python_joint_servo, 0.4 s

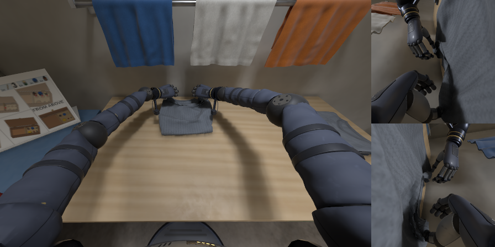R joints 91 12 -132 41 37 17 30, 826 -91 859, 74 1 -67, 20 95 23, 40, tips 15 19 124, 21 75 125, 4 75 125, -13 75 121, -28 77 110. L joints 71 17 -70 42 105 -24 -91, 825 99 859, 74 1 -67, -21 95 -22, 40, tips 15 -19 125, 21 -74 125, 4 -74 125, -12 -75 121, -28 -77 110. Torso joints 607. Base. Head 0 46. Camera 131 0 1320, 70 0 -72, 0 -100 0
right.servo_j([1.581, 0.212, -2.300, 0.708, 0.641, 0.300, 0.517])
right.gripper.move(0.040)
right.move_thumb(0.015, 0.019, 0.124)
right.move_index(0.021, 0.075, 0.125)
right.move_middle(0.004, 0.075, 0.125)
right.move_ring(-0.013, 0.075, 0.121)
right.move_little(-0.028, 0.077, 0.110)
left.servo_j([1.240, 0.297, -1.229, 0.733, 1.826, -0.421, -1.594])
left.gripper.move(0.040)
left.move_thumb(0.015, -0.019, 0.125)
left.move_index(0.021, -0.074, 0.125)
left.move_middle(0.004, -0.074, 0.125)
left.move_ring(-0.012, -0.075, 0.121)
left.move_little(-0.028, -0.077, 0.110)
torso.move(0.607)
base.move(0.000, 0.000, 0.000)
head.move(0.001, 0.801)

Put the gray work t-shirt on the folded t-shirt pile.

right.servo_j([1.667, 0.223, -2.387, 0.799, 0.825, 0.267, 0.494])
right.move_index(0.021, 0.074, 0.125)
left.servo_j([1.288, 0.339, -1.288, 0.803, 1.774, -0.435, -1.429])
left.move_thumb(0.015, -0.019, 0.124)
left.move_middle(0.004, -0.075, 0.125)
left.move_ring(-0.013, -0.074, 0.122)
